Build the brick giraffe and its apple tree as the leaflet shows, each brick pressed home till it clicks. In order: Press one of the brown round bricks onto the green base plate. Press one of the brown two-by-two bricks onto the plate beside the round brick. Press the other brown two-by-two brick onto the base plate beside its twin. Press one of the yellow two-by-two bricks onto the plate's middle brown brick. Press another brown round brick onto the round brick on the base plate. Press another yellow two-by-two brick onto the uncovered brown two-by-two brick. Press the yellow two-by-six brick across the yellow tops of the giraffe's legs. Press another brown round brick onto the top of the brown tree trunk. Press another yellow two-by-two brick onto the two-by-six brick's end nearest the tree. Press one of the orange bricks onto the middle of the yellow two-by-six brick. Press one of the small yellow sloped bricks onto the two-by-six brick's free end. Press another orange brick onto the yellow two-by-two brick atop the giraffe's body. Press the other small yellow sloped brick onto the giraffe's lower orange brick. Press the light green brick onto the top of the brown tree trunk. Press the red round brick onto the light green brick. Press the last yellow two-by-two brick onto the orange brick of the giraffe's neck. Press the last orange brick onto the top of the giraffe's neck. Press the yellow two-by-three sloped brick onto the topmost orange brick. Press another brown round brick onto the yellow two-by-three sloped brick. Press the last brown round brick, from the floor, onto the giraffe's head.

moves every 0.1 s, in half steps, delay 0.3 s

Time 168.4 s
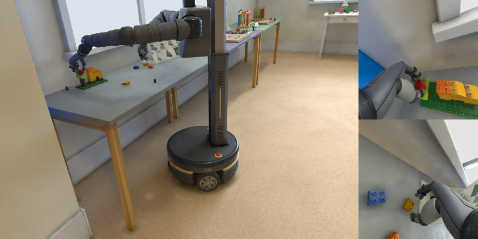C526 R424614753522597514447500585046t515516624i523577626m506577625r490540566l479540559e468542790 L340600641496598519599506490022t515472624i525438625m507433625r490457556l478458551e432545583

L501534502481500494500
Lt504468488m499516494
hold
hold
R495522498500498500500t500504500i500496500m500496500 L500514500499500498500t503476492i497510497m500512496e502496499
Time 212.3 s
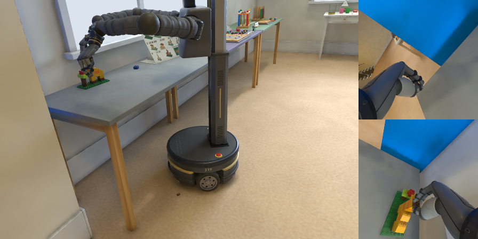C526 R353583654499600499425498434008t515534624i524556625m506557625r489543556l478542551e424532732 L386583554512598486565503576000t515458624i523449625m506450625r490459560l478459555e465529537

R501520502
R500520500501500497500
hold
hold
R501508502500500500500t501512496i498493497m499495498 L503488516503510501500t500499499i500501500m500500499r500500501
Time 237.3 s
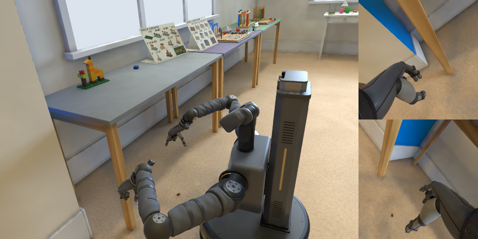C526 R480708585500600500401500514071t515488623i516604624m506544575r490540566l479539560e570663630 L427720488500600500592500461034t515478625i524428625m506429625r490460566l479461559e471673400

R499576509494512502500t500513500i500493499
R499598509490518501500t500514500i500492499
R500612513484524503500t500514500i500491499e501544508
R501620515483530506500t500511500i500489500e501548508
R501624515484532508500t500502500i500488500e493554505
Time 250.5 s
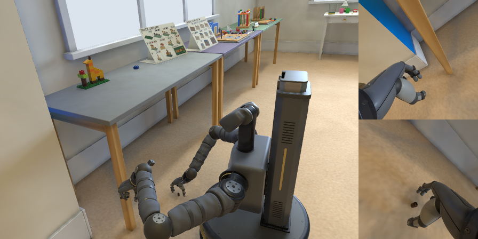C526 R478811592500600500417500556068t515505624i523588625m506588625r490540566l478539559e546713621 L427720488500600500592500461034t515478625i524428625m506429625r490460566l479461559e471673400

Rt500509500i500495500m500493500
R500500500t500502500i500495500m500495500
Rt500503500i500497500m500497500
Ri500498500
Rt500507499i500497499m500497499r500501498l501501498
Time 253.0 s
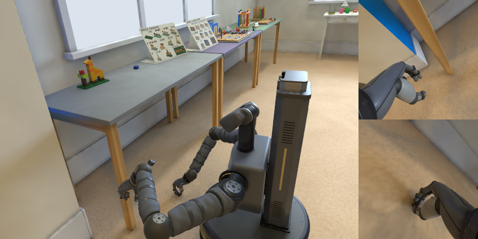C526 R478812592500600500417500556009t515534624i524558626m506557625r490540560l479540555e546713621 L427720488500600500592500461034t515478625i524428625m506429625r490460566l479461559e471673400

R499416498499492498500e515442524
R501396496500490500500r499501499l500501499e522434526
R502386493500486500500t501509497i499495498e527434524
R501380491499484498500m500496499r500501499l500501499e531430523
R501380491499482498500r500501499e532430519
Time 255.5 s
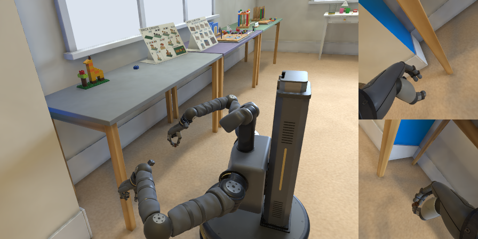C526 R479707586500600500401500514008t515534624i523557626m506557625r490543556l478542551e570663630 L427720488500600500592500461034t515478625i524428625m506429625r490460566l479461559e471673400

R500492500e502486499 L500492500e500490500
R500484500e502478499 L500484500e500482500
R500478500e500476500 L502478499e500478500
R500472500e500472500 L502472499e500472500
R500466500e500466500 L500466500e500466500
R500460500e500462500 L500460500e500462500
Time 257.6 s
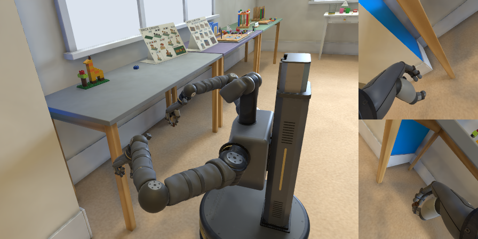C526 R479670586500600500401500514008t515534624i523557626m506557625r490543556l478542551e570624629 L427682488500600500592500461034t515478625i524428625m506429625r490460566l479461559e471635400

R500460500e500460500 L500462500e500460500
R500462500e500460500 L500460500e500460500
R500462500e500460500 L500460500e500460500
R500460500e500460500 L500460500e500460500
R500460500e500460500 L500460500e500460500
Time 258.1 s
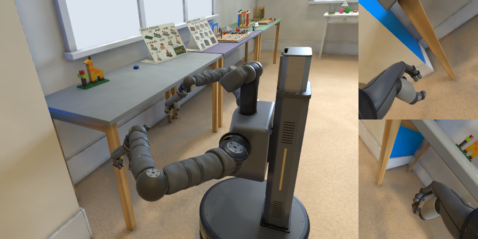C526 R479658586500600500401500514008t515534624i523557626m506557625r490543556l478542551e570613629 L427671488500600500592500461034t515478625i524428625m506429625r490460566l479461559e471624400

R500458500e500460500 L500458500e500460500
R502458499e500460500 L500458500e500460500
R502460499e500460500 L500460500e500460500
R500460500e500458500 L500460500e500458500
R500458500e500458500 L500458500e500458500
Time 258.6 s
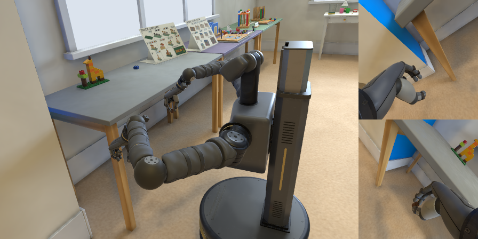C526 R479647586500600500401500514008t515534624i523557626m506557625r490543556l478542551e570602629 L427660488500600500592500461034t515478625i524428625m506429625r490460566l479461559e471613400

R500458500e500458500 L500458500e500458500
R500460500e500458500 L502460499e500458500
R500460500e500458500 L502460499e500458500
R500456500e500458500 L500456500e500458500
R500456500e500458500 L500456500e500458500
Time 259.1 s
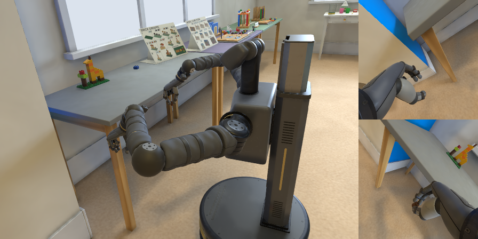C526 R479636586500600500401500514008t515534624i523557626m506557625r490543556l478542551e570591629 L427649488500600500592500461034t515478625i524428625m506429625r490460566l479461559e471601400

R500458500e500458500 L500458500e500458500
R500458500i499494498e500458500 L500458500e500458500
R500458500e500458500 L500458500e500458500
R500458500e500458500 L500458500e500458500
R500458500e500458500 L500458500e500458500
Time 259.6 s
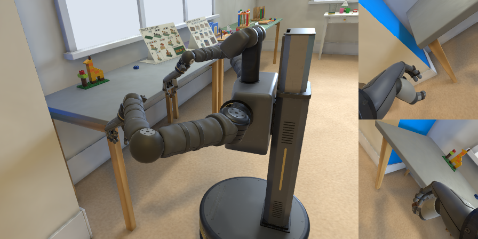C526 R479625586500600500401500514008t515534624i523557626m506557625r490543556l478542551e570579629 L427637488500600500592500461034t515478625i524428625m506429625r490460566l479461559e472590400

R500458500e500458500 L500458500e500458500
R500462500e500460500 L500462500e500460500
R500468500e500464500 L500468500e500464500
R500474500e500468500 L500474500e500468500
R500480500e501474502 L500480500e500474500
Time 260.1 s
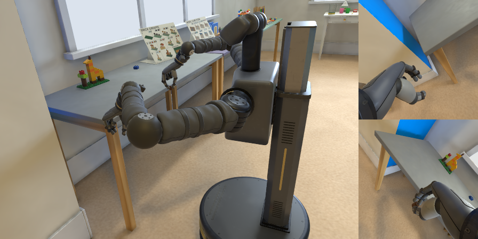C526 R479613586500600500401500514008t515534624i524557626m506557625r490543556l478542551e570568629 L427626488500600500592500461034t515478625i524428625m506429625r490460566l479461559e471578400

R502486499e500484500 L500486500e498482501
L500492500e500492500
hold
hold
hold
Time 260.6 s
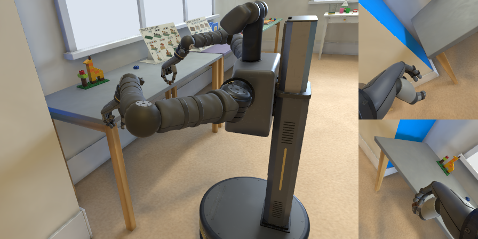C526 R480608586500600500401500514008t515534624i524557626m506557625r490543556l478542551e570562630 L427621488500600500592500461034t515478625i524428625m506429625r490460566l479461559e471573400

hold
R500494500 L500494500
R500484500e500486500 L500486500e500488500
R500472500e498472501 L502474499e500474500
R500460500e498460501 L502462499e500460500
R500454500e500454500 L500452500e500454500
R500446500e499452498 L500444500e501452502
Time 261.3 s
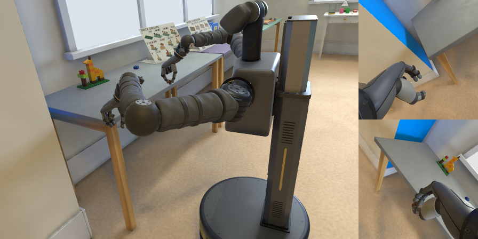C526 R479605586500600500401500514008t515534624i524557625m506557625r490543556l478542551e570559630 L427618488500600500592500461034t515478625i524428625m506429625r490460566l479461559e471570400

R500446500e499454498 L500446500e500454500
R500452500e500456500 L500454500e500456500
R500454500e500456500 L500456500e500456500
R500456500e500456500 L500456500e500456500
R500458500e500456500 L500458500e500458500
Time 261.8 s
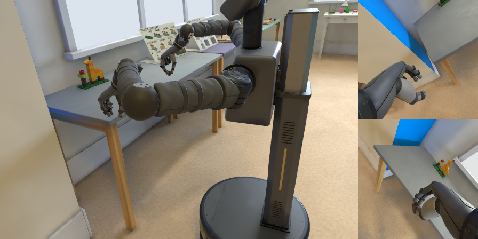C526 R479592586500600500401500514008t515534624i524557626m506557625r490543556l478542551e570546629 L427605488500600500592500461034t515478625i524428625m506429625r490460566l479461559e471557400

R502456499e500456500 L500456500e500456500
R501454497e500456500 L500454500e500456500
R500458500e500458500 L500458500e500458500
R500462500e500460500 L500462500e500460500
R500460500e500460500 L500462500e500460500
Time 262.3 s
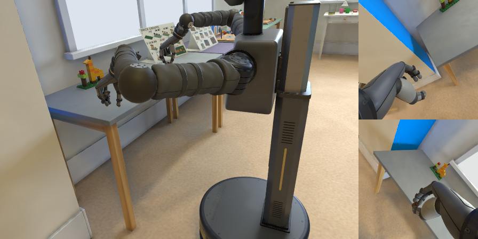C526 R479580586500600500401500514008t515534624i524557625m506557625r490543556l478542551e570534629 L427593488500600500592500461034t515478625i524428625m506429625r490460566l479461559e471545400

R500458500e500460500 L501458502e500458500
R500464500e500460500 L503462501e500460500
R500474500e500464500 L502472499e500464500
R500486500e498480501 L499486498e499480498
hold
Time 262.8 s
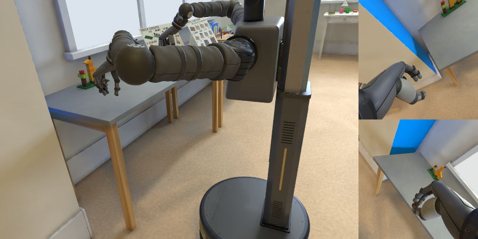C526 R479569586500600500401500514008t515534624i524557626m506557625r490543556l478542551e570523629 L427582488500600500592500461034t515478625i524428625m506429625r490460566l479461559e471534400

hold
hold
hold
B500500499
B501500495
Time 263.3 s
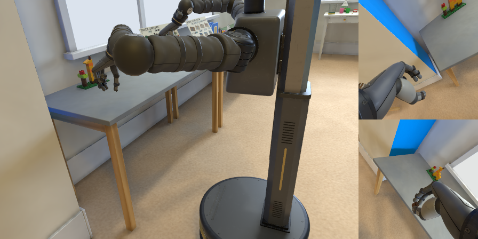C526 R479566586500600500401500514008t515534624i524557626m506557625r490543556l478542551e570521630 L427579488500600500592500461034t515478625i524428625m506429625r490460566l479461559e471532400

B504500488
L501500502 B506500480
L499500504 B509500472
R501500502 B511500464
B513499457
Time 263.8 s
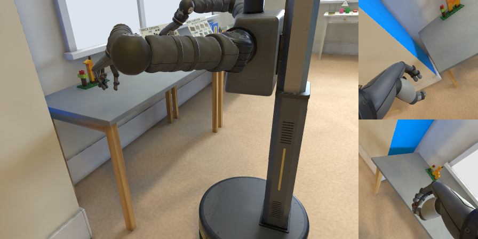C526 R481566589500600500401500517008t515534624i524557625m506557625r490543556l478542551e573521630 L426579493500600500591500458034t515478625i524428625m506429625r490460566l479461559e467532404

R501500502 L501500502 B515499451
R503500501500502500500 B517499446
B519499441
R501500502 L499500503 B520499435
B522499430
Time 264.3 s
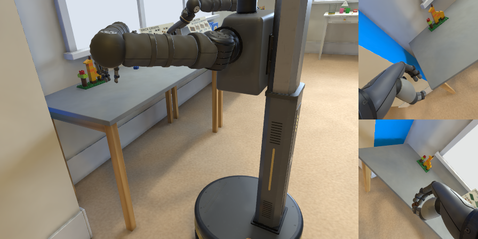C526 R492566607500600500406500534008t515534624i524557626m506557625r490543556l478542551e590521632 L422579522500600500583500444034t515478625i524428625m506429625r490460566l479461559e447532427

B523498425
B524498422
L503498501 B524498421
B525498420
B526498418
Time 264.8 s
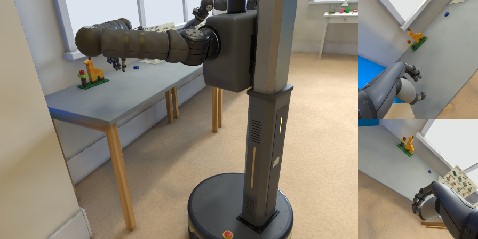C526 R516566632500600500419500559008t515534624i524557625m506557625r490543556l478542551e617521629 L425579569500600500564500423034t515478625i524428625m506429625r490460566l479461559e424532471

B526498418
B525498418
B525498419
B525498421
B524498424
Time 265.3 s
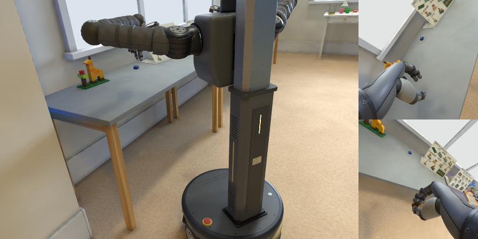C526 R550566651500600500441500581008t515534624i524557625m506557625r490543556l478542551e645521617 L444579620500600500537500407034t515478625i524428625m506429625r490460566l479461559e412531526

B522498428
B521498432
B520498437
L499500498 B518498443
B516499449
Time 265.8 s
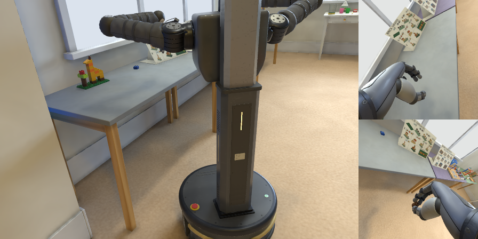C526 R585566658500600500466500594008t515534624i524557626m506557625r490543556l478542551e667521599 L475579658500600500509500400034t515478625i524428625m506429625r490460566l479461559e418531578

B514499454
B512499460
L499498498 B510499467
R497498499 B508499475
L497498499 B506499482
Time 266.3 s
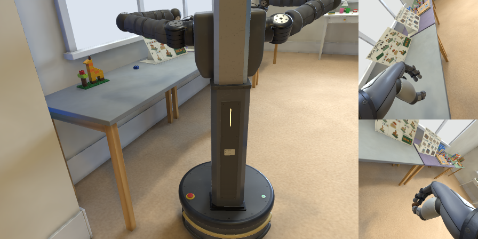C526 R609566657500600500485500599008t515534624i524557625m506557625r490543556l478542551e678521584 L500579678500600500490500400034t515478625i524428625m506429625r490460566l479461559e429532610

R496498501 L495500498 B503499490
R498500501 B501499498
B502499505
B504499512
B507499520
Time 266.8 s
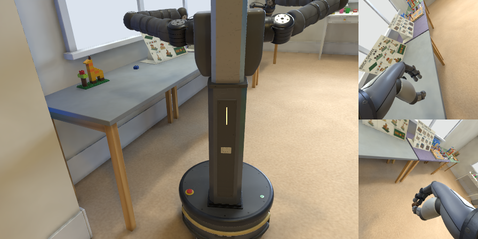C526 R616566657500600500490500600008t515534624i524557625m506557625r490543556l478542551e680521580 L508579683500600500485500401034t515478625i524428625m506429625r490460566l479461559e433532619

R499500503500498500500 B510499528
L498500501 B514500536
R498500501 B516500544
L496500501 B518500550
R498500501 B520500556
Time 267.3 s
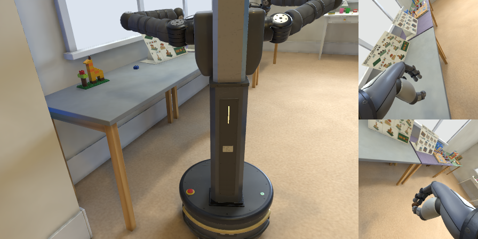C526 R607566666500600500482500598008t515534624i524557625m506557625r490543556l478542551e678521594 L498579684500600500492500400034t515478625i524428625m506429625r490460566l479461559e428532615

R498500501 B522501563
B524501570
R496500501 B526502575
B528502579
L497500499 B530502583
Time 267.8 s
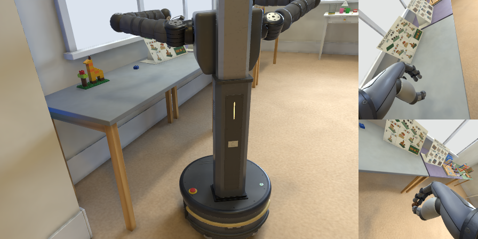C526 R582566686500600500463500593008t515534624i524557625m506557625r490543556l478542551e665521629 L471579683500600500512500401034t515478625i524428625m506429625r490460566l479461559e417532600

B531503585
B531503588
B532503588
L499500498 B533503589
B533504590
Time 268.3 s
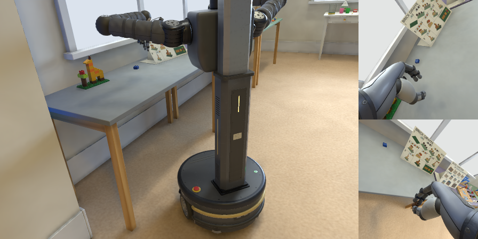C526 R539566706500600500438500578008t515534624i524557625m506557625r490543556l478542551e635521675 L434579670500600500540500408034t515478625i524428625m506429625r490460566l479461559e406532575

Rt502509498m500497499 B533504589
B533504586
B532504583
Rt501506498i499496498m500498499 B531504581
B531504577
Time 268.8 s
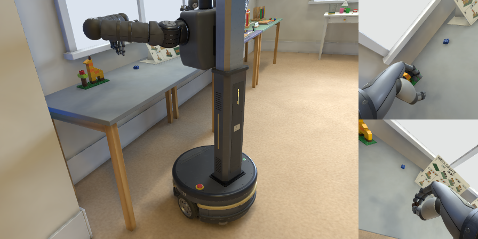C526 R487566712500600500416500554008t515534624i524557626m506557625r490543556l478542551e587521714 L399579644500600500568500426034t515478625i524428625m506429625r490460566l479461559e402532545

Rr500500501l501499501 B530503573
L500500500 B528503569
B526503566
B525503562
B523503556
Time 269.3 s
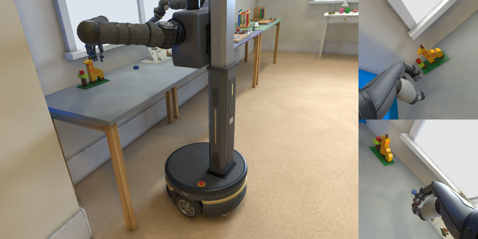C526 R439566702500600500404500527009t515533624i524557625m506557625r490543557l479541552e535521734 L375579612500600500586500449034t515478625i524428625m506429625r490460566l479461559e408532518

B520502550
R503500501 L501498502 B518502544
B516502540
B513502535
L500500500 B511502529
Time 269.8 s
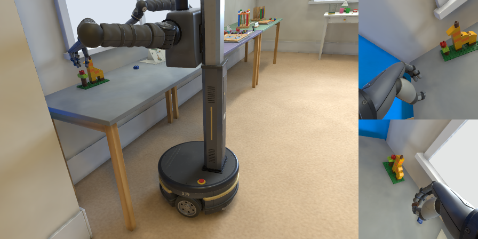C526 R408566687500600500400500506009t515533624i524557625m506557625r490543557l479541552e495521738 L364579585500600500595500469034t515478625i524428625m506429625r490460566l479461559e416532501

L503500501 B508502522
R503498501 B505502515
R503498503 L501500504 B503502509
hold
hold
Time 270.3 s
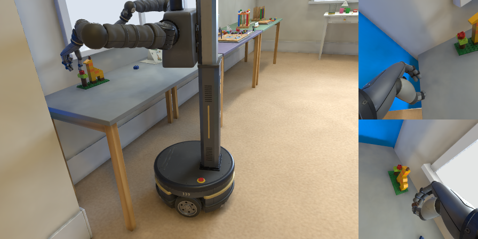C526 R395566678500600500400500496009t515533624i524557625m506557625r490543557l479541552e476521737 L361579572500600500598500478034t515478625i524428625m506429625r490460566l479461559e421532494

hold
hold
R482502491498494501500 B500500500
R459506485497486503500
R432512475493472505500
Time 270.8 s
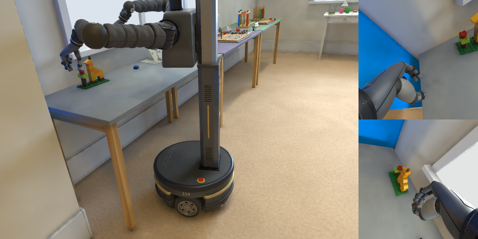C526 R394566678500600500400500495009t515533624i524557625m506557625r490543557l479541552e475521737 L361579572500600500598500479034t515478625i524428625m506429625r490460566l479461559e421532493

R412514467489458506500
R398516461487448505500
R390516458483442506500t500508498i499495499m500497499
R388518458483442506500
R396520462484446503500t500509497m500496498r500500499l500501499
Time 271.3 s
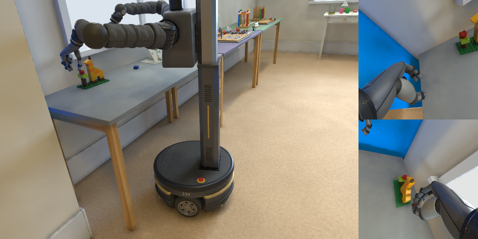C526 R375569670498600492406496466009t515533624i524557625m506557625r490543557l479541552e462525732 L361579572500600500598500479034t515478625i524428625m506429625r490460566l479461559e421532493

R415524468486458503500t501509498i499494498e415550432
R436530475490470501500e436536438
R466530486494482502500
R489526493
R498514501
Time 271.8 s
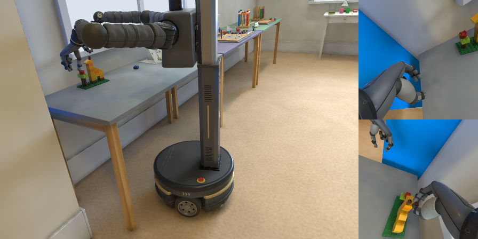C526 R349576659504598479431487429008t515534624i524557625m506557625r490543557l478542551e438538716 L361580572500600500598500479034t515478625i524428625m506429625r490460566l479461559e421532493

R501506502
R500500500500500500500
hold
hold
hold
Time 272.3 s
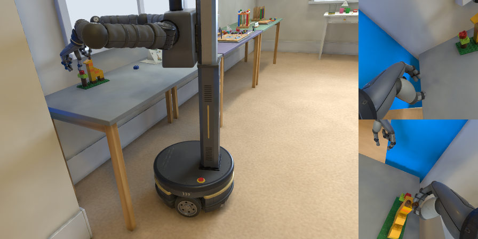C526 R349579659503598478432486428008t515534625i524557625m506557625r490543557l478542551e437541714 L361579572500600500598500479034t515478625i524428625m506429625r490460566l479461559e421532493

R502506499502498499500
R502512499501498497500
R501514497501498497500
R501510497
R502504495
R503504490502500499500
